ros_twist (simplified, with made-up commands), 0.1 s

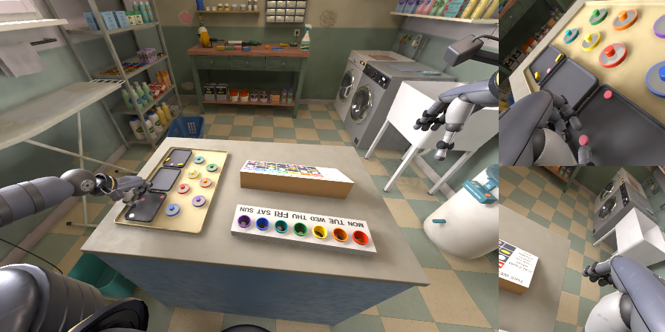R 567 -222 339, 0 0 -100, 100 0 0, 96, tips 15 -12 123, 21 106 124, 4 106 125, -13 107 122, -28 104 102. L 387 542 7, 1 0 -100, -100 5 -1, 11, tips 18 -29 106, 18 -65 107, 7 -44 74, -10 -40 66, -21 -39 59. Base. Head 20 42. Camera 128 28 556, 70 25 -67, 34 -94 0

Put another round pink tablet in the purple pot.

right_twist: {linear: {x: 0.000, y: 0.000, z: 0.000}, angular: {x: 0.00, y: 0.00, z: 0.00}}
right_gripper: {position: 0.096}
right_thumb: {thumb_x: 0.000, thumb_y: 0.000, thumb_z: 0.000}
right_index: {index_x: 0.000, index_y: 0.000, index_z: 0.000}
right_middle: {middle_x: 0.000, middle_y: 0.000, middle_z: 0.000}
right_ring: {ring_x: 0.000, ring_y: 0.000, ring_z: 0.000}
right_little: {little_x: 0.000, little_y: 0.000, little_z: 0.000}
left_twist: {linear: {x: 0.003, y: 0.002, z: -0.006}, angular: {x: 0.00, y: 0.00, z: 0.00}}
left_gripper: {position: 0.011}
left_thumb: {thumb_x: 0.000, thumb_y: 0.000, thumb_z: 0.000}
left_index: {index_x: 0.000, index_y: 0.000, index_z: 0.000}
left_middle: {middle_x: 0.000, middle_y: 0.000, middle_z: 0.000}
left_ring: {ring_x: 0.000, ring_y: 0.000, ring_z: 0.000}
left_little: {little_x: 0.000, little_y: 0.000, little_z: 0.000}
cmd_vel: {linear: {x: 0.000, y: 0.000}, angular: {z: 0.00}}
head: {pan: 0.00, tilt: 0.00}
